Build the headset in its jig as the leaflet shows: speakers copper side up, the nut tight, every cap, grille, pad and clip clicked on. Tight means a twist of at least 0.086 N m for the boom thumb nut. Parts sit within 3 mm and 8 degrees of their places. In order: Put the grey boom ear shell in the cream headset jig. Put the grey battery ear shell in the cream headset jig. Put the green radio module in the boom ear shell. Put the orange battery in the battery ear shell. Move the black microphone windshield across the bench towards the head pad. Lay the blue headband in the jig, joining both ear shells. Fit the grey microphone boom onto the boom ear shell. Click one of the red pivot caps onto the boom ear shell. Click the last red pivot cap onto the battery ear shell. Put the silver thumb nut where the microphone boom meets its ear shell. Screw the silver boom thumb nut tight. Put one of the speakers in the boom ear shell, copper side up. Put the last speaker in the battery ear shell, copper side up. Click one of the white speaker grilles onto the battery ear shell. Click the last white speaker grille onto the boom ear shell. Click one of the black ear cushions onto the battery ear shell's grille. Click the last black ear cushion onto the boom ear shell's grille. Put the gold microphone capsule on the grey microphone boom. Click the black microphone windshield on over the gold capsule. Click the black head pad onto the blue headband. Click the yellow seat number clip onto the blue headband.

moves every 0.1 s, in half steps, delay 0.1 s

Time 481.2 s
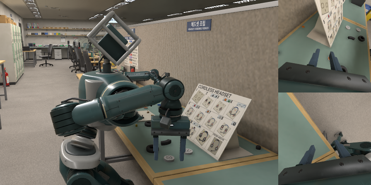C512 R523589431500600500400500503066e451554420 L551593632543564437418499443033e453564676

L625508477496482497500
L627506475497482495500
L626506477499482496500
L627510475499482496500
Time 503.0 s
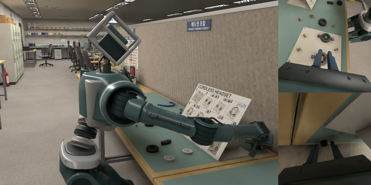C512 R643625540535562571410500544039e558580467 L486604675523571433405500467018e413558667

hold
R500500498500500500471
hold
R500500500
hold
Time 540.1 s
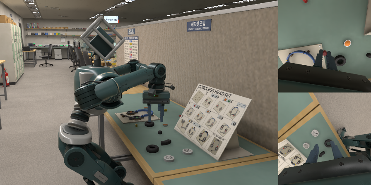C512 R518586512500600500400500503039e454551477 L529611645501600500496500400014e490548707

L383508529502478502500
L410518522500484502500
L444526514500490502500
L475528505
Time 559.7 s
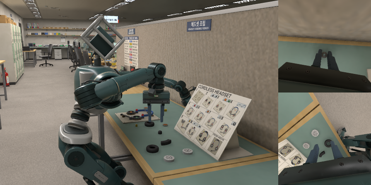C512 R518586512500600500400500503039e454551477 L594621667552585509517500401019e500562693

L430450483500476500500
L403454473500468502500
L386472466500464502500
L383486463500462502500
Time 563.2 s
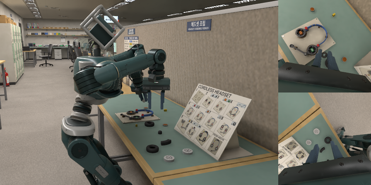C512 R518572512500600500400500503039e454537477 L508593639524585547589500454019e498520683

B469523499
B465526499
B468523499
B477517500
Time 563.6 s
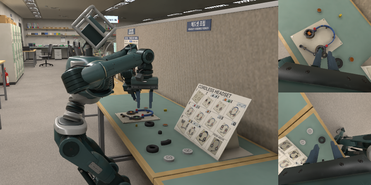C512 R504572516500600500400500503039e440537481 L494593643524585547589500454019e484520687

L502500500500500500500 B489508500
hold
hold
hold
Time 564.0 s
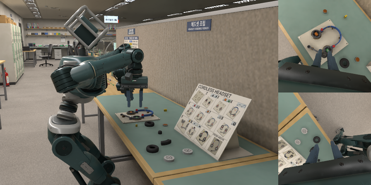C512 R496572519500600500400500503039e432537484 L487593646525585547589500453019e477520690

hold
hold
hold
L499522496
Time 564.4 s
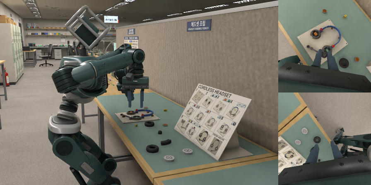C512 R497572519500600500400500503039e433537483 L487593645525585547589500454019e477520689

L497546493
L496566489
L496574489
L499566496
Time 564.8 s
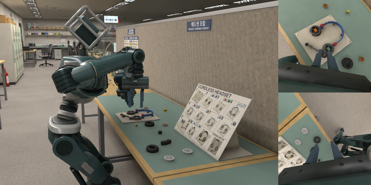C512 R496572519500600500400500503039e432537483 L486604644524585547589500454019e480525686

L502548502
L505530507
L504522509
L504514509
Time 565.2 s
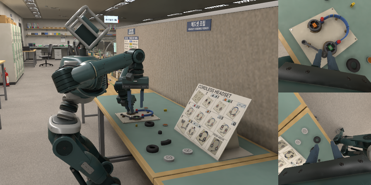C512 R496572519500600500400500503039e432537483 L487614644525585547589500453019e482532684

hold
L502502500
hold
L500500500
hold
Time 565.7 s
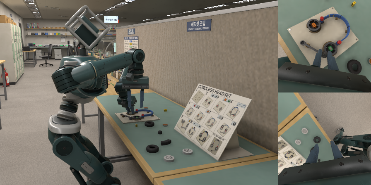C512 R496572519500600500400500503039e432537483 L487615645525585547588500453019e482533685

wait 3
L498506502
L497510504
L497510504
L500508502
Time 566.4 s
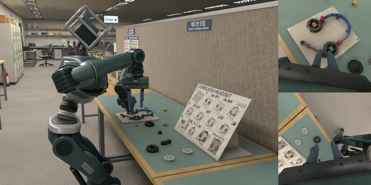C512 R496572519500600500400500503039e432537483 L487616646525585547588500453019e482533685

L500512500
L500514500
L500510500
hold
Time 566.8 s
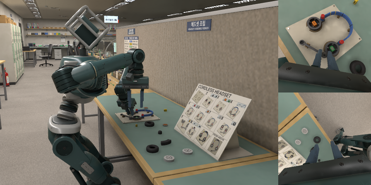C512 R496572519500600500400500503039e432537483 L487619646525585547589500453019e483535684

hold
L500502500500500500510
L500502500500500500509
L500500500
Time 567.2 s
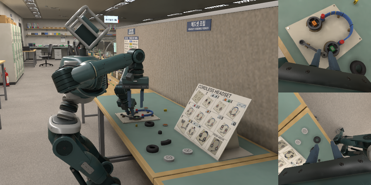C512 R496572519500600500400500503039e432537483 L487619646525585547589500454028e483535684

hold
L500500500491500504500
L500502498480500510500
L498504498470500517500
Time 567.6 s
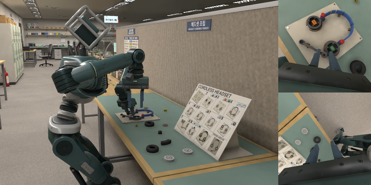C512 R496572518500600500400500503039e432537483 L487619646523587543589500454028e482535686

L499502496466500518500
L499502496466500518500
L499502496466500516500
L498502498466500516500
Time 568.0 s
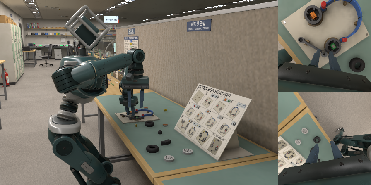C512 R496572519500600500400500503039e432537483 L487620645511597521589500454028e478537701

L498500498466500518500
L498500498475500514500e473512544
L500500498489500506500
hold
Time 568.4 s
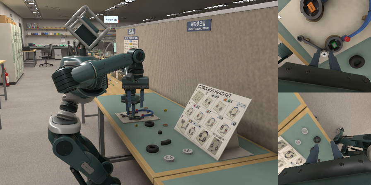C512 R496572519500600500400500503039e432537483 L486620644500600500589500454028e471541713

hold
L500500500500500500481
hold
hold
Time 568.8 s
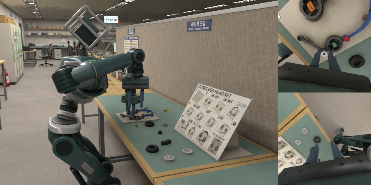C512 R496572519500600500400500503039e432537483 L486620644500600500588500453021e471541713

hold
hold
hold
L500504500500546500500
L500506500500592500500
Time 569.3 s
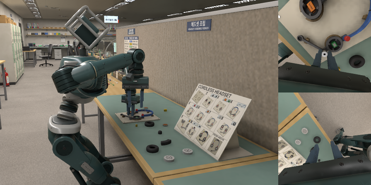C512 R496572519500600500400500503039e432537483 L486620644500600500587500450019e471541713

L500506500500610500500e503494496
L498506502500614500500
L498506502500612500500
L498506502500614500500
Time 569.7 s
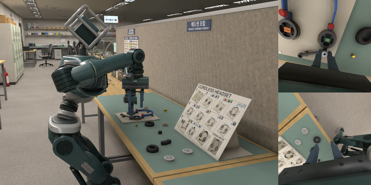C512 R496572519500600500400500503039e432536483 L486620644500600500524500403019e471540713

L500506502500614500500
L500506502500614500500e500494498
L500506502500614500500
L500506502500612500500
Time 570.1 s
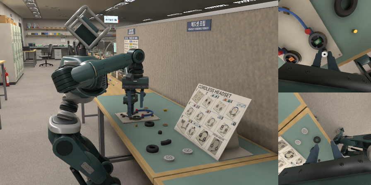C512 R496572518500600500400500503039e432537483 L486620644500600500444500417019e471539713

L500506502500614500500e500496500
L500506502500614500500
L500506502500612500500
L500506502500612500500e503496496
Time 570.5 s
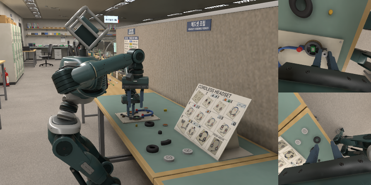C512 R496572518500600500400500503039e433538483 L486620644500600500401500486019e471538712

L502506502500614500500
L502506502500616500500
L502506502498612498500
L502506502498612498500e498496502
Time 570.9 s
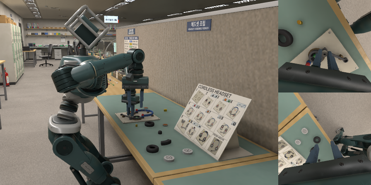C512 R496572519500600500400500503039e432537483 L486620644500600500423500564019e471537712

L502506502500614500500
L504506503500614500500
L504506501500612498500e503498496
L504506501500612498500
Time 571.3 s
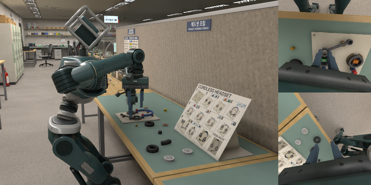C512 R496572518500600500400500503039e432537483 L486620644500600500496500600019e471537712

L502506500500612498500
L502506500498612500500
L502506500498614500500e501498496
L502506498498608500500
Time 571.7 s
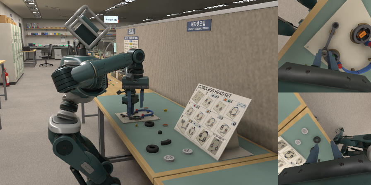C512 R496572519500600500400500503039e432537483 L486620644500600500571500571019e471536712

L502506498500566498500
L502506500500526498500
L502506500
hold
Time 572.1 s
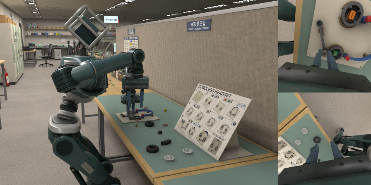C512 R496572519500600500400500503039e432537483 L486620644500600500593500537019e471535711

L502506500500500500510
L502506500500500500509
hold
hold
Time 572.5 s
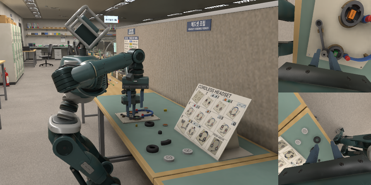C512 R497572519500600500400500503039e432537483 L486621644500600500593500537028e472535711

L498500500500492500500
L500500500500454500500
L500498500500412500500
L500498500500394500500e497496504
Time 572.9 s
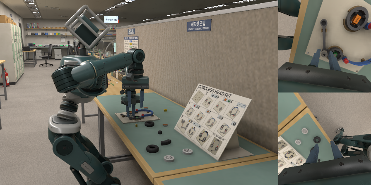C512 R497572519500600500400500503039e432537483 L486621644500600500582500557028e472536711

L500498500500390500500
L500498500500390500500
L500498500500390502500
L500500500500390502500
